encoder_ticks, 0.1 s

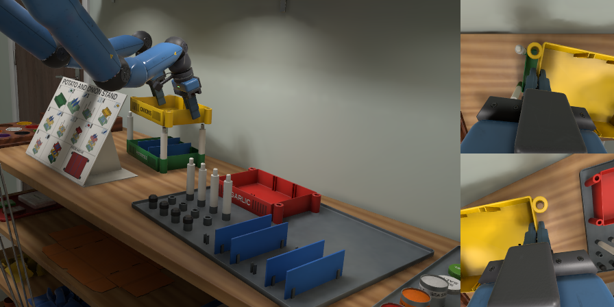R joints -19 42 63 -10 -88 30, 708 -39 194, 33 -7 -94, -21 -98 0, 7. L joints 0 45 57 4 -82 -11, 758 199 195, 33 -8 -94, -20 -98 1, 7. Torso joints 801. Base. Camera -397 -1245 527, 70 66 -27, 69 -72 6
1830,2523,2767,1931,1051,2388,7,2048,2563,2693,2098,1111,1918,7,801,0,0,2048

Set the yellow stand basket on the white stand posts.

1804,2560,2694,1926,1085,2417,0,2077,2583,2652,2105,1131,1890,0,801,0,0,2048
